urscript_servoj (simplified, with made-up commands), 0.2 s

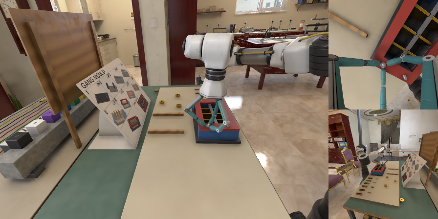R joints 76 65 -58 125 -92 105 68, 409 -243 52, 4 -1 -100, -98 21 -4, 20, tips 0 -16 168, 14 9 168, -14 8 168. Torso joints 257. Base. Camera 605 230 417, -8 -88 -47, -99 12 -6
servoj([1.3301, 1.1414, -1.0156, 2.1768, -1.6141, 1.8291, 1.1950])
rq_move(227)
set_thumb([0.000, -0.016, 0.168])
set_index([0.014, 0.009, 0.168])
set_middle([-0.014, 0.008, 0.168])
set_torso([0.257])
set_base([0.000, 0.000, 0.0000])

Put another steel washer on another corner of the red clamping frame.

servoj([1.3556, 1.1353, -1.0007, 2.1714, -1.5865, 1.8575, 1.1996])
rq_move(226)
set_index([0.015, 0.009, 0.168])
